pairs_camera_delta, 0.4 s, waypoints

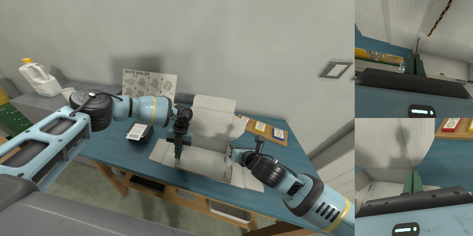R 271 136 579, -7 -16 98, 99 7 8, 2. L 2 179 561, -9 96 28, 97 14 -19, 3. Base. Camera 564, 0 -76 -65

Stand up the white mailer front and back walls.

R: position x=-9 y=+34 z=+7 rotation rx=+3.3 ry=+1.3 rz=-4.1 grip=-2 | L: position x=+6 y=+6 z=+31 rotation rx=+9.8 ry=+0.8 rz=-2.0 grip=-3 | base forward=+1 left=+0 turn_left=+0.0
